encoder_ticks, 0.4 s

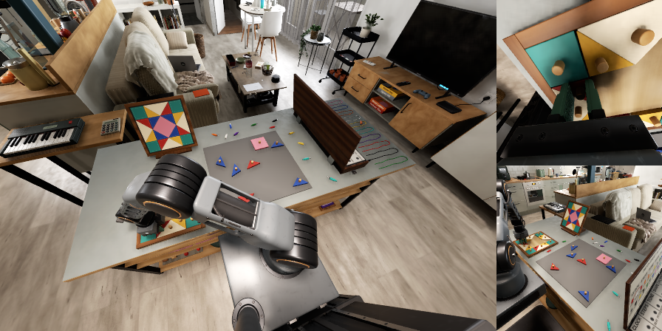R joints -58 49 93 0 38 -23, 321 424 33, 0 0 -100, 99 -15 0, 22. Torso joints 518. Base. Camera 9 142 736, 55 -20 -81, -34 -94 0
1384,2603,3101,2046,2485,1789,22,518,0,0,2048

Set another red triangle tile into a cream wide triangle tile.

1385,2584,3109,2046,2496,1787,22,518,0,0,2048
